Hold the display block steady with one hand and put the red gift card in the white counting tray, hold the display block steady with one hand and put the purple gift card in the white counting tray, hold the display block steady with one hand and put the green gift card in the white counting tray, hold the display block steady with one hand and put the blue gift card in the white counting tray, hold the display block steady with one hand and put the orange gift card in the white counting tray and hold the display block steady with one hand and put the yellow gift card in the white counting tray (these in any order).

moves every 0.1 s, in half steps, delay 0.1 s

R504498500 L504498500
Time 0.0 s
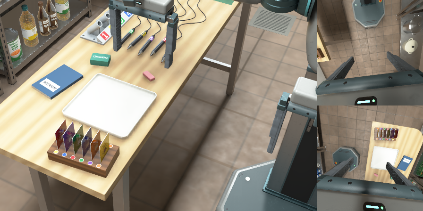C543 R494663464500600500410500543128e480633538 L577663386500600500591500458128e659592364

R495504491 L499506510502496502500
R483512478500498500500 L493518523508492503500
R465528455500494500500 L480538544513484506500
R448540433500492500500 L466556562521476509500
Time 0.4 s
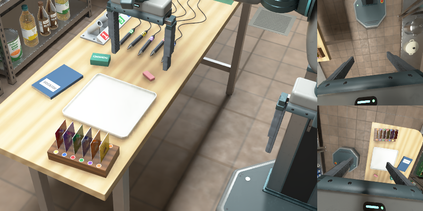C543 R493664462500600500409500542128e480633537 L576665388499600502592502460128e659592363

R434552417500490502500 L454570577527470511500
R427556408500490502500 L447574586531466514500
R429556408500490502500 L445572588532464514500e469566490
R432552413498492502500 L441566585532464514500
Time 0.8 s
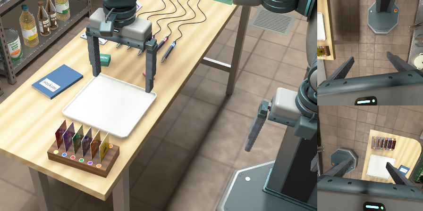C543 R480674446501600501407501537128e477639524 L567678402490598518597513480128e653603361

R444544429498492502500 L437562583532464514500
R458530448e496508453 L436558579532464514500
R476518469e498498471 L432554574532464516500
L431550570532464516500
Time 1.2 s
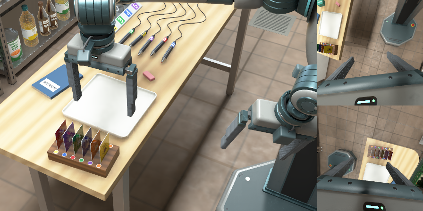C543 R472681436501600500406501533128e476642516 L556689415478592532598522504128e648614360

L429546566532464516500
L428544560532464514500
L425542553531462514500
L423540549531462514500
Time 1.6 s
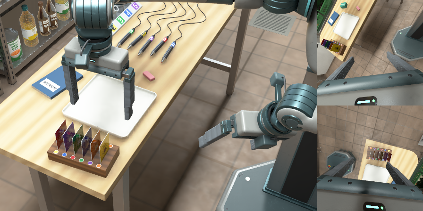C543 R471681435500600500406500533128e476641516 L545695424465584541593526525128e645623360

Re500502498 L422536543530462516500e472562511
L421530536532464516500e470562514
L418524530532464516500e470558516
L416520526532464516500e469558518
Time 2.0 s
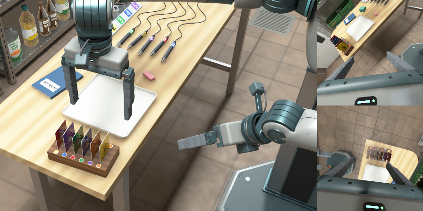C543 R471681435500600500406500533128e476641516 L532702431450573546583526549128e640633362

L413512519530462516500e469554520
L413508515530462516500e469550522
L410500507531462514500e469550524
L409490503532462514500e466556528
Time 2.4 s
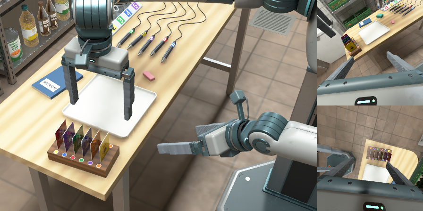C543 R471681435500600500406500533128e476641516 L517704434435560546569521569128e635642365

L408482494532462516500
L406472490530462516500
L407468482530462516500
L408466478530464516500
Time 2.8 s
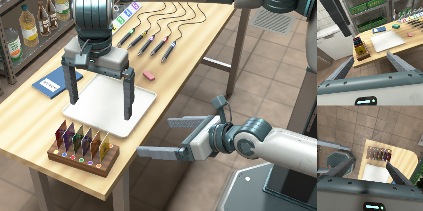C543 R471681435500600500406500533128e476642516 L502702434422547541552512585128e631653370

L422470476527468513500
L440476478521474511500
L464484483513480508500
L481492488
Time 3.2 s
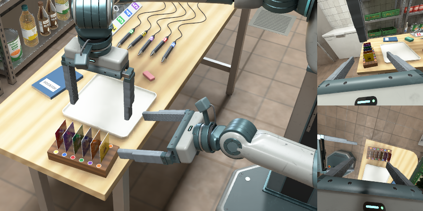C543 R471681435500600500406500533128e476642516 L489698431413536533536501593128e627669377

hold
hold
hold
hold
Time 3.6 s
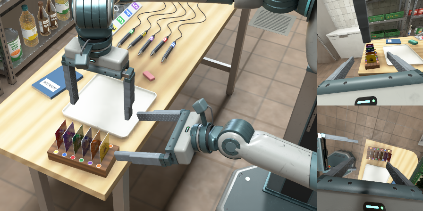C543 R471681435500600500406500533128e476642515 L487697430411534531533500594128e627674380

hold
hold
R504496502 L506494503
R506494503 L508494503
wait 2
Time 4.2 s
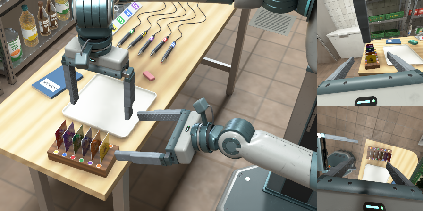C543 R471681435500600500406500533128e476642516 L487697430411534531533500595128e627674380

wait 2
R502502500 L504502502
R504514500e501520494 L504514502e494504497
R504534500e501538494 L504534502e494522497
R504552500e500554496 L502552500e494542499
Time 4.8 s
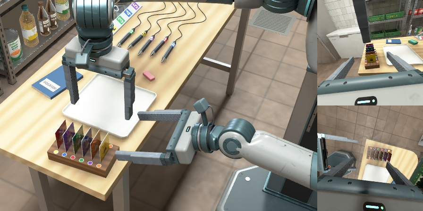C543 R471681435500600500406500533128e476642516 L488697430411534531533500595128e628675380

R502560500e500560498 L502560500e496554501
R502560500e500560498 L502560500e496556503
R502550502e500556496 L504552502e496550501
R504534502e499546494 L504534502e496538500
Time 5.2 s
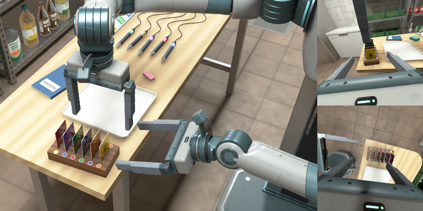C543 R471691435500600500406500533128e476651516 L487707430411534531533500595128e627683380

Le494518499
hold
hold
hold
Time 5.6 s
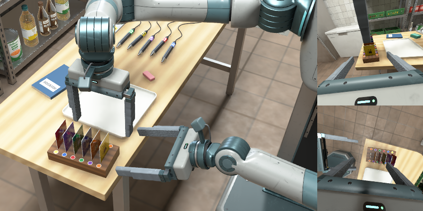C543 R471695435500600500406500533128e476657515 L487711430411534531533500595128e627688379

hold
hold
R502506500500500500460 L487520506500500500492
R502516500500500500460 L470540512
R502522500500500500460 L454558516
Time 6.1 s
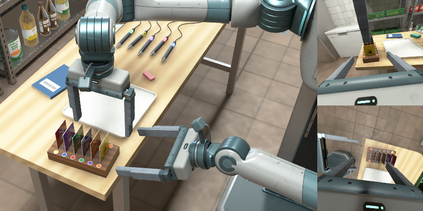C543 R472696435500600500406500533096e476657516 L486713430411534531533500594120e625689381

R500526502500500502460 L445560519500500500500
R500526502500500502460 L443554521
R502526500500500500465 L445544521
R502524500500500500500 L449534520
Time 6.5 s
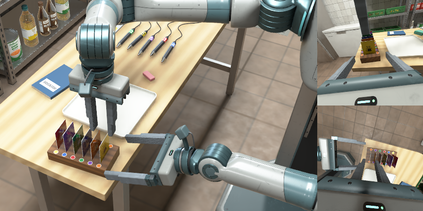C543 R471700435500600500406500533037e476658517 L478722433411534531533499594120e619688387

R502522500 L456526517
R502516500 L470516510
hold
hold
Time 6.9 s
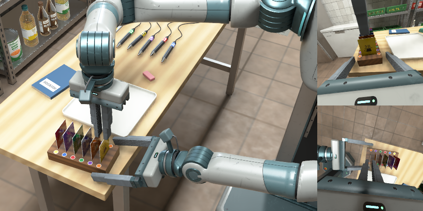C543 R471704435500600500406500533012e476659517 L470728436411534531533500594120e610682394

hold
hold
hold
hold
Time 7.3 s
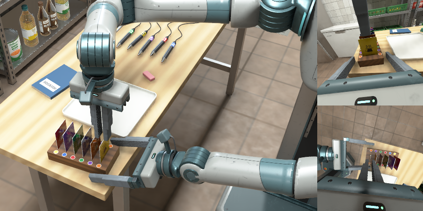C543 R471705435500600500406500533012e476659517 L469728435411534531533500594120e609681395

hold
L509496507
hold
hold
hold
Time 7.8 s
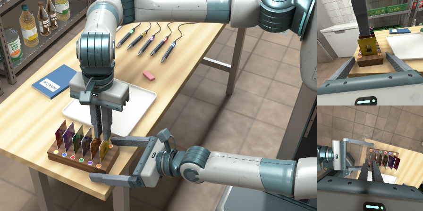C543 R471705435500600500406500533012e476659517 L469728436411535531533500594120e609682395

hold
L505496505500500500460
L505496505500500500460
L505496505500500500460
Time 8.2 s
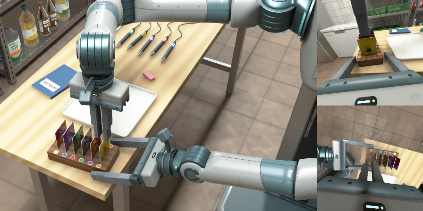C543 R471705435500600500406500533012e476659517 L469728436411535531533500594094e609683395

L505496505500500500490
L505496505500500500490
R504512500 L506496503500500500490
R502528500
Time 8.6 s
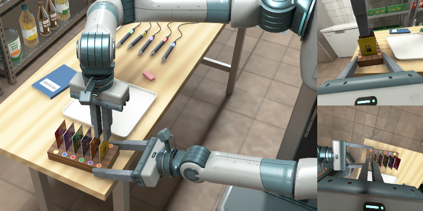C543 R471705435500600500406500533012e476659517 L469728436411535531533500594088e609682395

R502542500
R502544500
R504532502
hold
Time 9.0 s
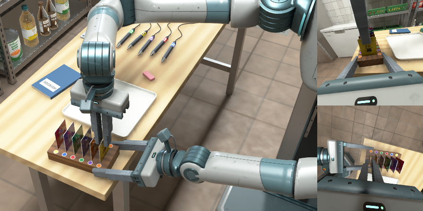C543 R471711435500600500406500533012e477660518 L469728436411535531533500594088e609682395

hold
hold
hold
hold
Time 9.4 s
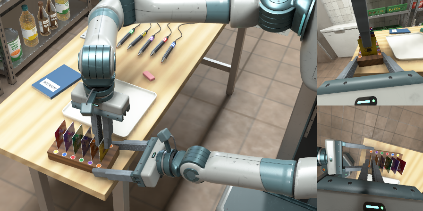C543 R471713435500600500406500533012e477661519 L469728436411535531533500594088e609682395

hold
hold
hold
R502496500500500500487
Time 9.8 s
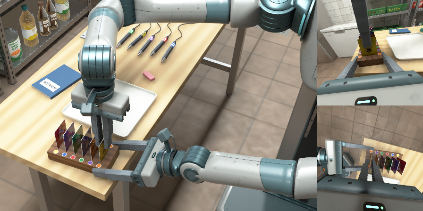C543 R471713435500600500406500533012e477661519 L469728436411535531533500594088e609682395

hold
hold
hold
R504490500
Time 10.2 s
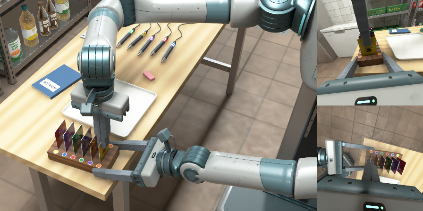C543 R471713435500600500406500533000e477661519 L469728436411535531533500594088e609682395

R504474500
R504456500
R502438500
R506434513499500496500
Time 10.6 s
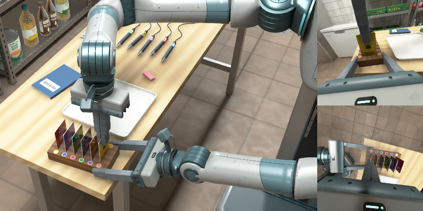C543 R471709435500600500406500533000e477660518 L469728436411535531533500594088e609682395

R511442540496502487500
R519462575491504477500
R525486604486504468500
R531502623485506462500
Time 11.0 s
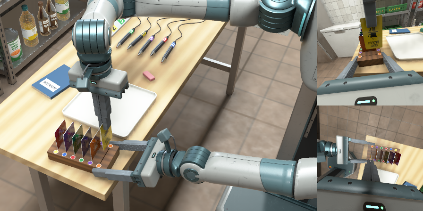C543 R473701442508600497406508534000e477657523 L469728436412535531533500594088e609682395

R534512629483506458500
R534514631481506455500
R534518631481506455500e565426639
R534520631481506457500
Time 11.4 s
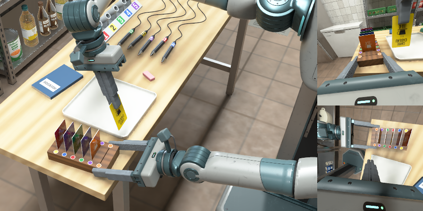C543 R478703466534593485414537535000e487643555 L469728436411535531533500594088e609682395

R536520631481506457500
R536524630483506458500
R537526626483506458500
R532532611486506464500
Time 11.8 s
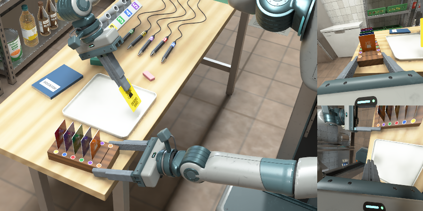C543 R483707485552582476425557533000e495636568 L469728436411535531533500594088e609682395

R526542586489504472500
R519548557494502483500 L506496503
R510552530
R506544513
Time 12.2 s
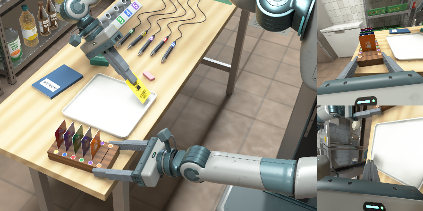C543 R487714498563571470435570530000e500633574 L469728436411535531533500594088e609682395

R504528502500500500500
hold
hold
hold
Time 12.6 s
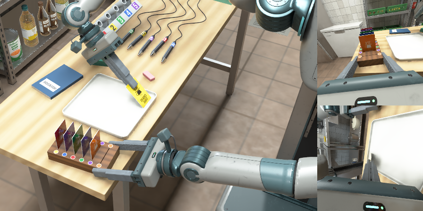C543 R487719499564571469436571530000e500634573 L469728436411535531533500594088e609682395

R504498502500500500514
R504498502500500500513
hold
R502496500
R500498500
R491510505
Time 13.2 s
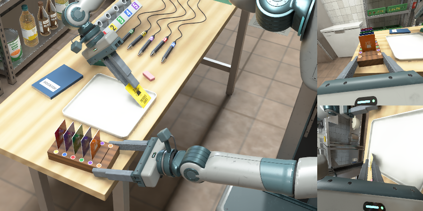C543 R487719499564571470436571530013e500634573 L469728436411535531533500594088e609682395

R478524513
R467536518
R461540519
R466530518
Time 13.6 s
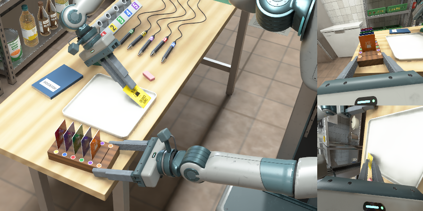C543 R484723500564571469436571530013e498635572 L469728436411535531533500594088e609682395

R470514514
R480482512503500508500
R489454507508498517500e518486520
R497428496512496530500
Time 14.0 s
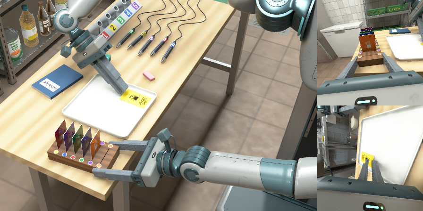C543 R478726503564571470436571530013e496637569 L469728436411535531533500594088e609682395

R497414479516494536500
R492422449515494540500
R488438416515494538500
R485456391516496536500
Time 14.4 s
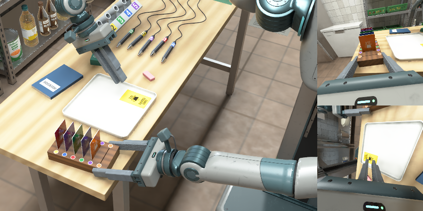C543 R477713498548585478422552534013e500632573 L469728436411535531533500594088e609682395

R483466379514496536500
R481470375514496536500
R483472375514494536500 L506496503
R483472375514494536500
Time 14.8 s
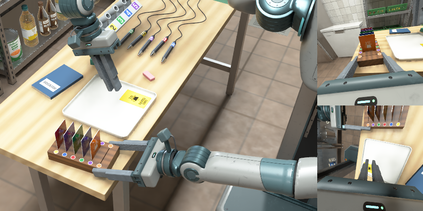C543 R474708481532594487413534535013e493636565 L469728436412535531533500594088e609682395

R483472375514496536500
R481472375512496536500
R481476375512496534500e448582348
R480490383509496525500e462564356
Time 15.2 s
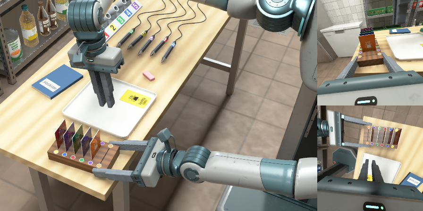C543 R471704461512599495407513534013e482649545 L469728436411535531533500594088e609682395

R479508395506498517500e474552370
R480528415503498510500e486540405
R484542437
R491546463
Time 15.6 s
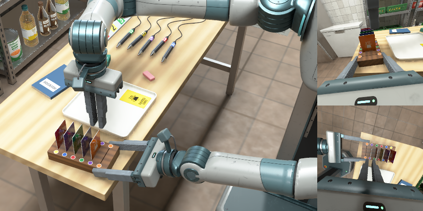C543 R467704442501600500406501533013e477659524 L469728436412535531533500594088e609682395

R496546483
R500534496
hold
hold
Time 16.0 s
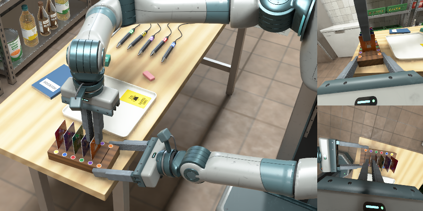C543 R465712437500600500405500533013e477662520 L469728436412535531533500594088e609682395

hold
hold
R502496500500500500487
hold
hold
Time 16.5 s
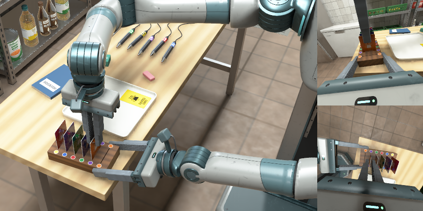C543 R465713437500600500405500532001e477662520 L469728436412535531533500594088e609682395

hold
R504490500
R504474500
R502456500
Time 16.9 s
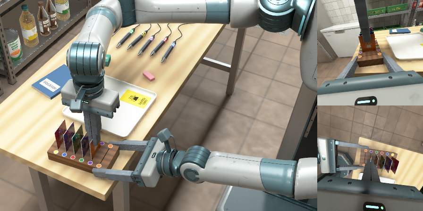C543 R465713437500600500405500533000e477662520 L469728436411535531533500594088e609682395

R502438500
R505434511499502496500
R512442532495502489500
R519462555491504479500
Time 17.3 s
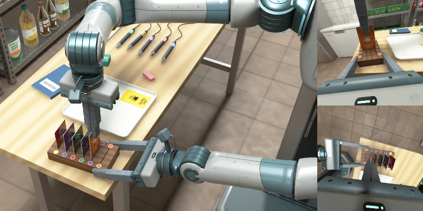C543 R465704437501600499405501533000e477660519 L469728436411535531533500594088e609682395

R525486578488504468500
R529502590485506462500
R532512597483506458500
R532516597483506458500
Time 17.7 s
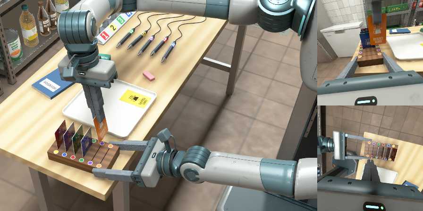C543 R468701448515599493408517534000e479655532 L469728436411535531533500594088e609682395

R532518597483506456500
R532518597483506456500
R534520597481506457500
R534522597481508457500
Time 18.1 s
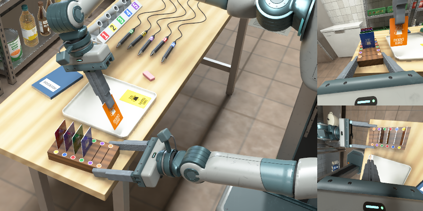C543 R474704464539591484416542534000e485645552 L469728436411535531533500594088e609682395

R534526597483508460500e535462557
R531534587484506464500
R526544566487504472500
R519550543492502481500
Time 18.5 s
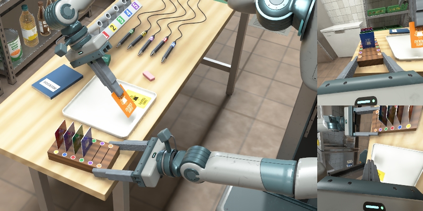C543 R479709480558577473430564532000e492636563 L469728436411535531533500594088e609682395

R511552522
R507542509
R503526504
hold
